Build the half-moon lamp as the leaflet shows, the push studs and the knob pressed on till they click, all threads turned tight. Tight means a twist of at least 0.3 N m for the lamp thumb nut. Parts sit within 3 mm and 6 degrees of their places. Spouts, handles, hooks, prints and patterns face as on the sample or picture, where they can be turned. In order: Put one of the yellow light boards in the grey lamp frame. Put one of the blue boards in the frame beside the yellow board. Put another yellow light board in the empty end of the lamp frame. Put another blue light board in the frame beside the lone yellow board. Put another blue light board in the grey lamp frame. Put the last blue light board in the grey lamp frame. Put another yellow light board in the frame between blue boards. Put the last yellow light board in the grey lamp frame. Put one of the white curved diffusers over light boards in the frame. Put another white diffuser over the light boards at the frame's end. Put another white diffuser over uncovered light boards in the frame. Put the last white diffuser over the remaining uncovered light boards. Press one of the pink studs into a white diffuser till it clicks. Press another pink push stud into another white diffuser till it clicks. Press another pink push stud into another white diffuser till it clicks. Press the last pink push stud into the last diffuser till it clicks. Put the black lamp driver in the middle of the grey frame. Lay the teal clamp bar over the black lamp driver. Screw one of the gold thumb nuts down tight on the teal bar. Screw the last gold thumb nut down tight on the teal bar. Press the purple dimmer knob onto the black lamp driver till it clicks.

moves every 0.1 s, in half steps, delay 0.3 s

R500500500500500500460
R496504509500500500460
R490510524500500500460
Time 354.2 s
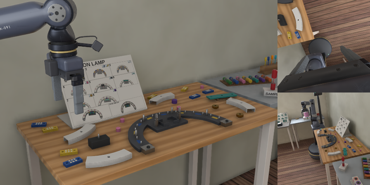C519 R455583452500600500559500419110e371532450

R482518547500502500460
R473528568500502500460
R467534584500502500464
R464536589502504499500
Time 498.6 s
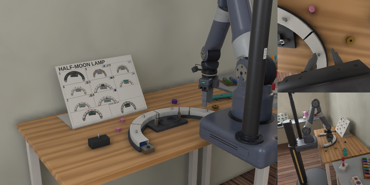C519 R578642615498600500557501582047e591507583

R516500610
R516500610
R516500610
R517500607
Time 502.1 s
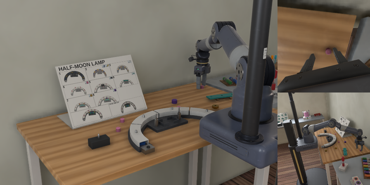C519 R589656709499600500557501582063e597567630

R499498498500500500460
R501498498500500500460
R501498498500500500460
R499498498500500500460
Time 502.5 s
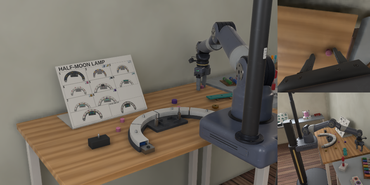C519 R589657709499600500557500582063e597567630

R499498498500500500466
hold
hold
hold
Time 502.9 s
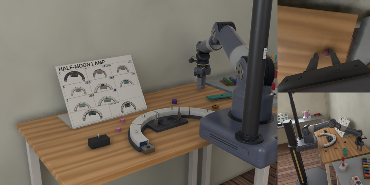C519 R589657709499600500557501582029e597567630

hold
hold
R501484498
R501464496
R498440486
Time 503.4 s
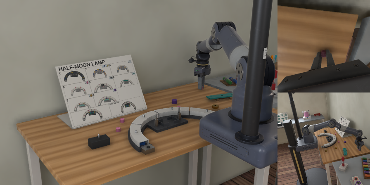C519 R589657709499600500557501582018e597567630

R496426470
R492432442
R490448418
R488468402
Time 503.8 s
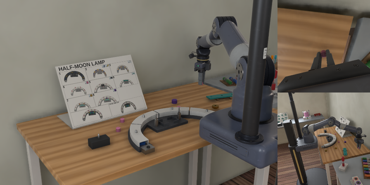C519 R588646706499600500557500582018e597556627

R488482395
R488492395
R487498394
R488500395
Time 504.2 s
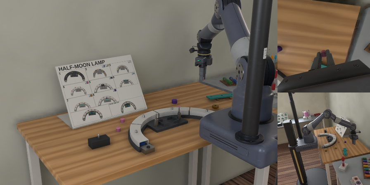C519 R586638686499600501557500582018e596534615

R488498395
R488498395
R488498395
R488498395
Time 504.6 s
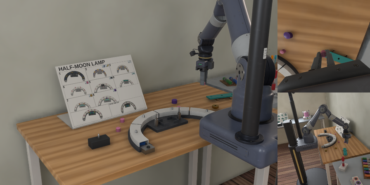C519 R583638663499600501557500582018e595521603

R487498398
R489500397
R489500397
R486500396
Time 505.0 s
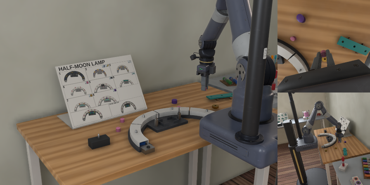C519 R580638640499600501557500582018e593512591

R487504398
R488512404
R491520413
R494524441
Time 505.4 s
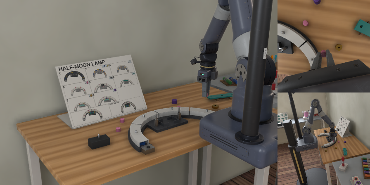C519 R578639618499600501557500582018e592506580

R498524469
R499514490
hold
R502500499
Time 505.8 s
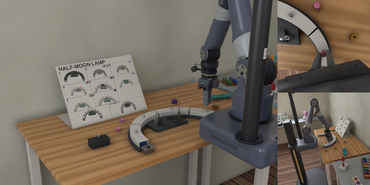C519 R576644604499600500557500582018e589506579

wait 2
R502502499
R506506500
R506508500
R502508499
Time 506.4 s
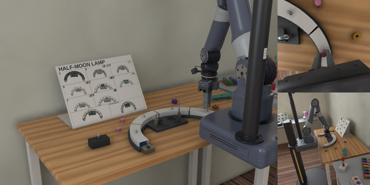C519 R576645604499600500557500582018e588506580

R500508500
R500508500
R500508500
R502510499
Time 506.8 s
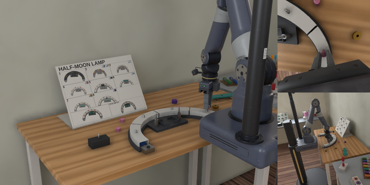C519 R577646604499600500557500582018e588507582

R502510499
R502508499
R500508500
R500510500
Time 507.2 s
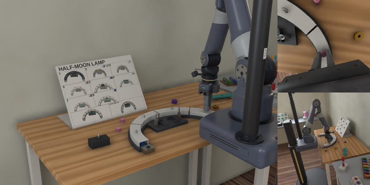C519 R577649604499600500557500582018e587509584

hold
hold
R502504499
R502500499500500500510
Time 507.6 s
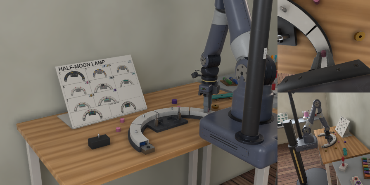C519 R577649604499600500557500582018e586509585

R502498499
hold
hold
hold
hold
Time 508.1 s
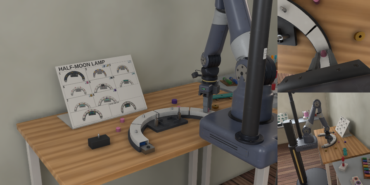C519 R577649604499600500557500582028e587509585

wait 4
R500488500
R499472502500498500510
R489458513500488500500
R474454526500478500500
R457466541500470500500
R444480555499466498500
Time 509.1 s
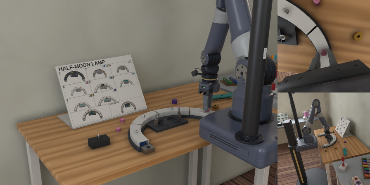C519 R576645605499600500555500583033e589506579

R439492558498466499500
R439500558498466501500
R441508558501466502500
R443516555502466501500
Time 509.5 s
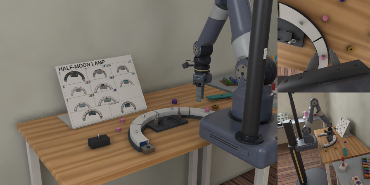C519 R566638614500600500535500594038e585507579

R451528549500468500500
R462538537500472500500
R479538522500480500500
R492528508501486502500
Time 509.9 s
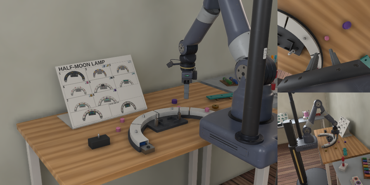C519 R553641627500600499509501600038e577514588

R498514501
hold
R502500499502500499500
hold
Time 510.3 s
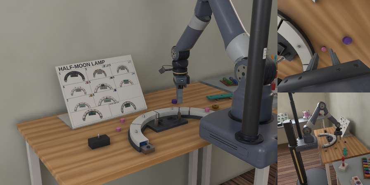C519 R548648631499600499495501600038e573519593

hold
R501506498
R502516499
R502528499
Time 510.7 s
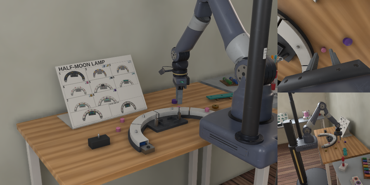C519 R548649631500600500495500600038e573519593

R500536500
R501532498
R502520499
R502508499
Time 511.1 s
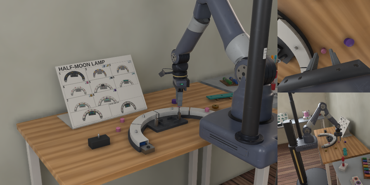C519 R548653631500600500495500600038e571523596

hold
hold
R501500498500500500471
hold
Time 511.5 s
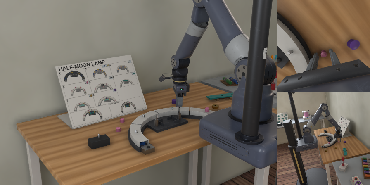C519 R548657631500600500495500600038e570524598

hold
R502498499
hold
hold
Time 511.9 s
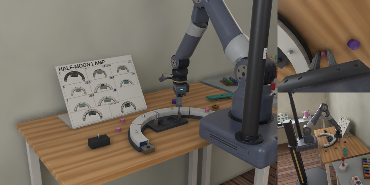C519 R548658631500600500495500600019e570524598

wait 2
R500484500
R500466500
R498442494
R493424483
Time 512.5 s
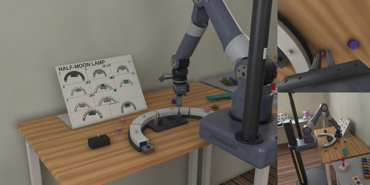C519 R548656631500600500495500600018e570524597

R481428460
R468448436
R461480426
R464512429
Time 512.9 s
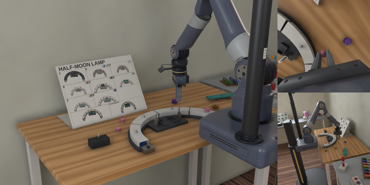C519 R546642627500600500495500600018e574515587

R477528452
R490528478
R498516494
hold
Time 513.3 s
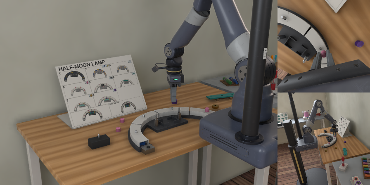C519 R538643613500600500495500600018e570513580

hold
hold
R502500499
R501504498
R503506497
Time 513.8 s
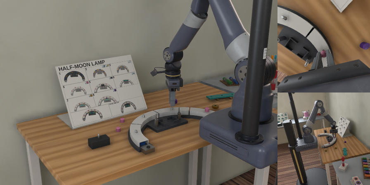C519 R538645612500600500495500600018e568514581

R502508499
R502508499
R502510499
R502510499
R502510499
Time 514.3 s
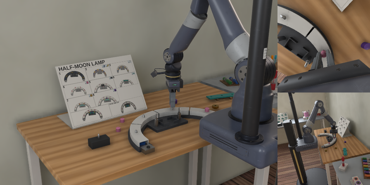C519 R538647612500600500495500600018e567515582

R502508499
R502508499
R502508499
hold
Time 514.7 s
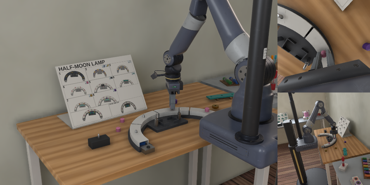C519 R538649612500600500495500600018e566516583

hold
R502504499
R502500499500500500510
hold
R502498499
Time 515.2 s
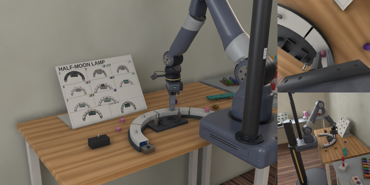C519 R538649612500600500495500600018e566516584

hold
R502498499
hold
hold
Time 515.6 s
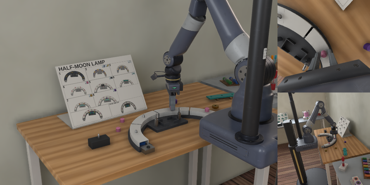C519 R538649612500600500495500600028e566516584

R502486499
R498470499501500502509
R479456493
R457452487
R431466482
R413480478
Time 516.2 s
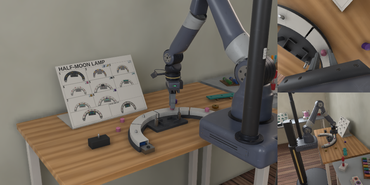C519 R537645612499600500495500600036e568513580

R406492476
R406496476
R406500476
R404502476
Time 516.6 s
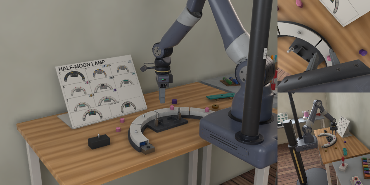C519 R521638607499600500495500600037e562514575

R407506478
R409514477
R419528478
R435538483
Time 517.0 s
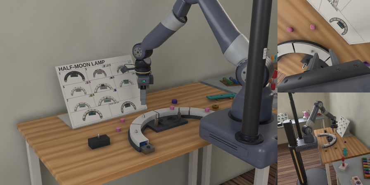C519 R500639602500600500495500600037e550521573

R462536490
R484530496
R498514499
hold
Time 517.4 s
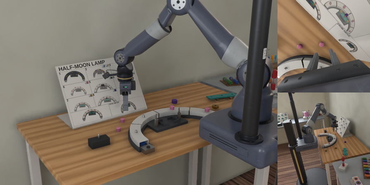C519 R483645598500600500495500600037e540531572

R504498499
hold
hold
R502498501
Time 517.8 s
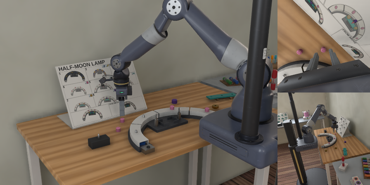C519 R482648597499600500495500600037e539532572

hold
R504496501
hold
R502498501
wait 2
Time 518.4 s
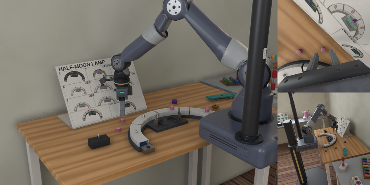C519 R482648597499600500495500600037e539532572

R501504496
R500514494
R501528496
R502538499
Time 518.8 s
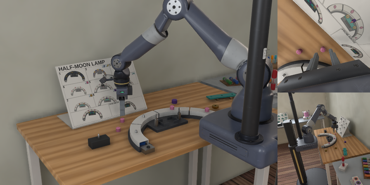C519 R482648598499600500495500600037e539532573

R504534499
R502520499
R504510499
R502502501
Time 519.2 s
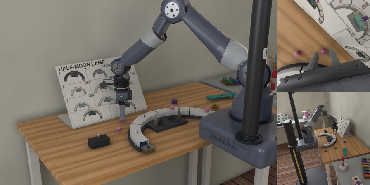C519 R482655597499600500495500600037e536537573

hold
R502498499500500500472
hold
hold
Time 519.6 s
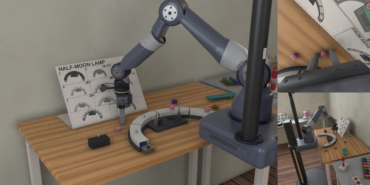C519 R482657597499600500495500600037e535537574

hold
hold
hold
hold
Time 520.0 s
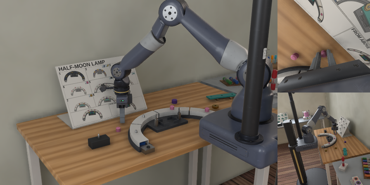C519 R482658597499600500495500600019e535538574

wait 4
R501498498
hold
hold
hold
R502482501
R504462501
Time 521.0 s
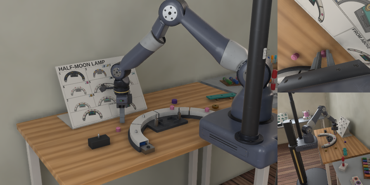C519 R482658597499600500495500600018e535537574

R512436497
R525420493
R554428485
R581450478
R590482473
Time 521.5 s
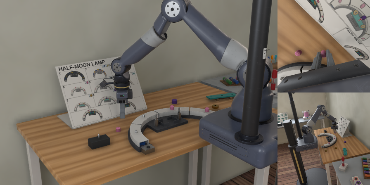C519 R483647596499600500495500600018e541529571

R586510474
R560526484
R529528494
R510518499
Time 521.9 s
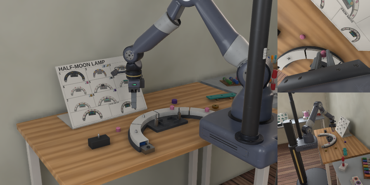C519 R500640592499600500495500600018e552518568

hold
hold
hold
R502500499
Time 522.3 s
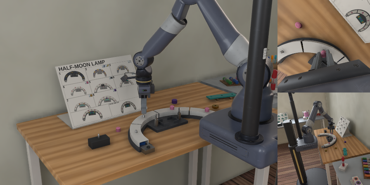C519 R505645590499600500495500600018e551518569

R502504499
R504506499
R502508499
R502510501
R502510501
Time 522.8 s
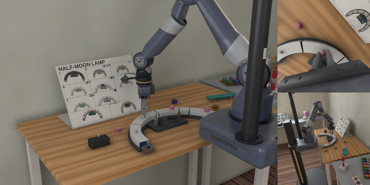C519 R505646590499600500495500600018e551519569

R502508499
R502510499
R502510499
R502508499
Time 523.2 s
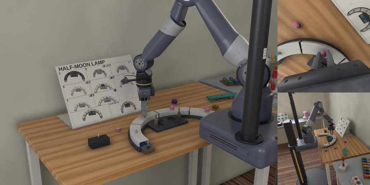C519 R505648590499600500495500600018e550520570

R502510499
hold
hold
R502502499
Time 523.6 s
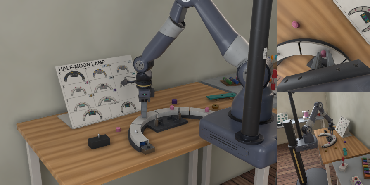C519 R505649590499600500495500600018e549521570

R502498499498500501510
hold
hold
hold
hold
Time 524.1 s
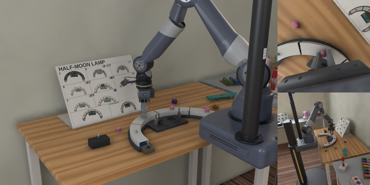C519 R505649590499600499495501600028e549521570

hold
R504486501
R502472499500500500509
R487456491
R470448481
R449460466
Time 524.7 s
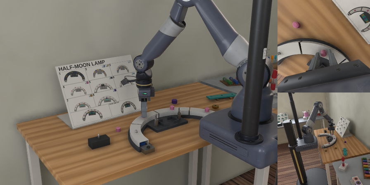C519 R506646590499600499495501600028e551519569

R430478455
R420498449
R422510451
R437528459
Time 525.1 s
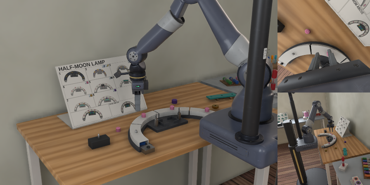C519 R494638583499600499495501600037e549518564

R452542470
R472540483
R490530494
R501514498
